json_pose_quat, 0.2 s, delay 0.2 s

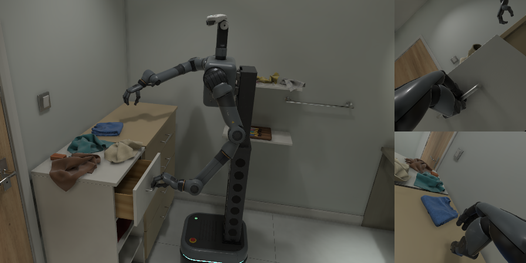R 628 -183 1094, 15 10 -98, 80 57 18, 37, tips 17 20 124, 26 73 125, 6 73 125, -15 73 121. L 344 383 836, 82 -7 -57, -57 4 -82, 0, tips 17 -41 123, 24 -52 125, 6 -48 124, -13 -54 121. Base. Camera 37 1776 1735, 7 -92 -38, -99 -9 5
{"right": {"position": [0.628, -0.183, 1.094], "rotation": [0.042, 0.458, 0.884, 0.081], "gripper": 0.037, "thumb": [0.017, 0.020, 0.124], "index": [0.026, 0.073, 0.125], "middle": [0.006, 0.073, 0.125], "ring": [-0.015, 0.073, 0.121]}, "left": {"position": [0.344, 0.383, 0.836], "rotation": [0.313, -0.603, 0.650, -0.341], "gripper": 0.000, "thumb": [0.017, -0.041, 0.123], "index": [0.024, -0.052, 0.125], "middle": [0.006, -0.048, 0.124], "ring": [-0.013, -0.054, 0.121]}, "base": [0.000, 0.000, 0.000]}

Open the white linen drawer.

{"right": {"position": [0.627, -0.183, 1.095], "middle": [0.006, 0.074, 0.125]}, "left": {"position": [0.292, 0.388, 0.838], "rotation": [0.315, -0.602, 0.649, -0.343], "thumb": [0.023, -0.068, 0.110], "index": [0.022, -0.031, 0.115], "middle": [0.006, -0.040, 0.118], "ring": [-0.013, -0.050, 0.119]}}
